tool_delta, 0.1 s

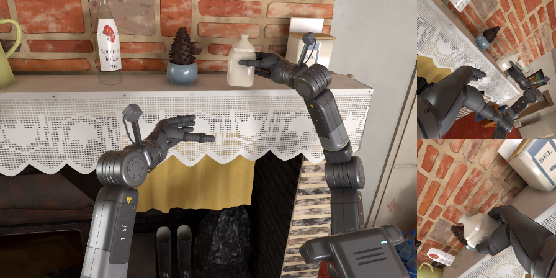R 120 211 975, -95 0 32, 32 0 95, 72, tips 15 6 125, 21 93 126, 4 93 125, -13 94 122, -28 92 108. L -9 311 694, 92 3 40, 40 -1 -92, 96, tips 15 12 123, 21 -104 125, 4 -107 126, -12 -107 122, -28 -104 102. Camera 1968, 2 44 90, 100 -4 0

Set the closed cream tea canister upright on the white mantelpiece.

R499551527485500500485t502538493i500482501m500490499r501495500l501499500 L500499500t500500500i500498500m500500500r500500500l500500500
